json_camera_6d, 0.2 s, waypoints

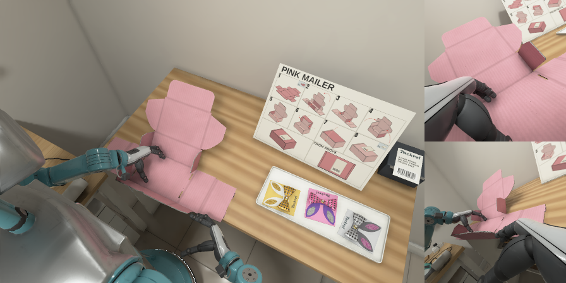R -71 288 812, -93 3 36, 20 -77 60, 96, tips 15 -12 123, 21 104 125, 4 106 125. L -217 97 976, 35 60 72, -48 77 -42, 92, tips 15 7 124, 21 -99 125, 4 -101 125. Base. Camera 873, -6 -55 -83
{"right": {"position": [-0.071, 0.288, 0.812], "rotation": [-0.295, -0.637, -0.712, 0.204, -0.770, 0.605], "gripper": 0.096, "thumb": [0.015, -0.012, 0.123], "index": [0.021, 0.104, 0.125], "middle": [0.004, 0.106, 0.125]}, "left": {"position": [-0.217, 0.097, 0.976], "rotation": [0.809, 0.199, -0.553, -0.476, 0.775, -0.416], "gripper": 0.092, "thumb": [0.015, 0.007, 0.124], "index": [0.021, -0.099, 0.125], "middle": [0.004, -0.101, 0.125]}, "base": [0.000, 0.000, 0.000]}

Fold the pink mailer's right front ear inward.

{"right": {"position": [-0.095, 0.284, 0.818], "rotation": [-0.287, -0.639, -0.713, 0.203, -0.768, 0.607], "gripper": 0.096, "thumb": [0.015, -0.011, 0.123], "index": [0.021, 0.106, 0.124], "middle": [0.004, 0.107, 0.126]}, "left": {"position": [-0.217, 0.104, 0.987], "rotation": [0.809, 0.204, -0.551, -0.478, 0.774, -0.415], "gripper": 0.077, "thumb": [0.010, -0.006, 0.126], "index": [0.021, -0.099, 0.125], "middle": [0.004, -0.097, 0.126]}, "base": [0.000, 0.000, 0.000]}
